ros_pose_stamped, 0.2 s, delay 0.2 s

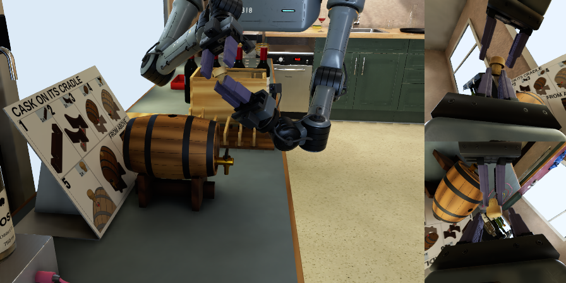R 570 -67 298, 82 7 -57, 26 84 48, 56. L 582 -48 258, 37 -67 64, -46 -73 -50, 18. Base. Camera 1455 124 464, -91 -21 -36, -22 97 0
right_pose: {position: {x: 0.5702, y: -0.0672, z: 0.2975}, orientation: {x: 0.235, y: 0.853, z: 0.162, w: 0.437}}
right_gripper: {position: 0.0561}
left_pose: {position: {x: 0.5817, y: -0.0481, z: 0.2575}, orientation: {x: 0.268, y: -0.327, z: 0.892, w: 0.160}}
left_gripper: {position: 0.0183}
base: {forward: 0.0000, left: 0.0000, turn_left: 0.000}

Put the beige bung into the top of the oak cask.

right_pose: {position: {x: 0.5702, y: -0.0673, z: 0.2977}, orientation: {x: 0.235, y: 0.853, z: 0.162, w: 0.437}}
right_gripper: {position: 0.0251}
left_pose: {position: {x: 0.5819, y: -0.0480, z: 0.2576}, orientation: {x: 0.268, y: -0.327, z: 0.892, w: 0.160}}
left_gripper: {position: 0.0124}
